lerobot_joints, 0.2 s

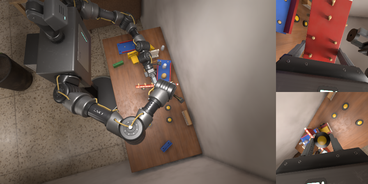R joints 108 36 -108 95 -64 7 -1, 616 -239 360, 25 19 -95, -44 -85 -28, 51. L joints 53 13 -75 89 -20 -13 -41, 551 -159 260, 31 -89 -33, 0 -35 94, 100. Torso joints 882. Camera 402 -460 1310, 2 24 -97, 100 -7 0
{"right_j1.pos": 107.7, "right_j2.pos": 36.0, "right_j3.pos": -108.0, "right_j4.pos": 94.6, "right_j5.pos": -64.5, "right_j6.pos": 6.7, "right_j7.pos": -1.5, "right_grip.pos": 46, "left_j1.pos": 53.0, "left_j2.pos": 12.5, "left_j3.pos": -75.1, "left_j4.pos": 89.3, "left_j5.pos": -19.5, "left_j6.pos": -13.3, "left_j7.pos": -40.6, "left_grip.pos": 90, "t1.pos": 881.9}

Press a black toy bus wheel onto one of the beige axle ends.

{"right_j1.pos": 104.6, "right_j2.pos": 31.8, "right_j3.pos": -107.3, "right_j4.pos": 89.1, "right_j5.pos": -62.0, "right_j6.pos": 7.0, "right_j7.pos": -2.7, "right_grip.pos": 37, "left_j1.pos": 53.0, "left_j2.pos": 12.5, "left_j3.pos": -75.1, "left_j4.pos": 89.5, "left_j5.pos": -19.5, "left_j6.pos": -13.5, "left_j7.pos": -40.6, "left_grip.pos": 81, "t1.pos": 882.0}
